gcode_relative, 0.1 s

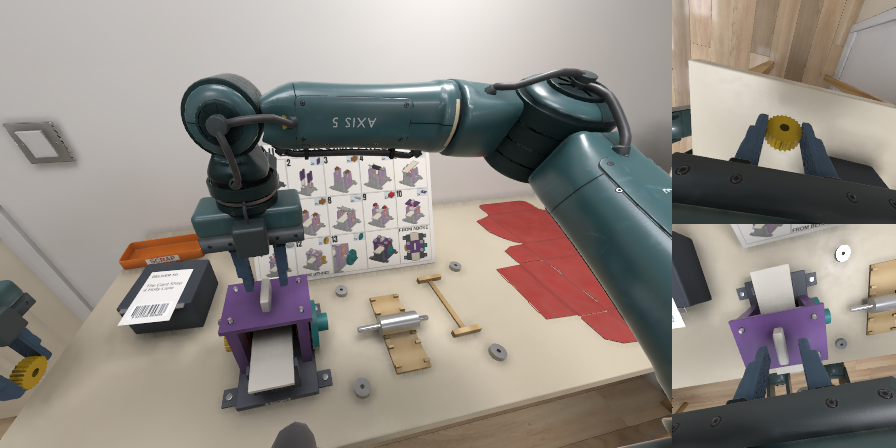R 363 51 1051, 0 0 -100, 8 -100 0, 34. L 333 384 951, 1 0 -100, 100 5 1, 37. Base. Head -8 35. Camera 116 -12 1305, 81 -11 -57, -14 -99 0

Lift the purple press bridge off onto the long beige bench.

T1 G91 G1 X-0.8 Y0.6 Z-8.0 A-0.1 B0.0 C-0.2 S34.3
T2 G91 G1 X0.0 Y0.0 Z0.0 A0.0 B0.0 C0.0 S0.3
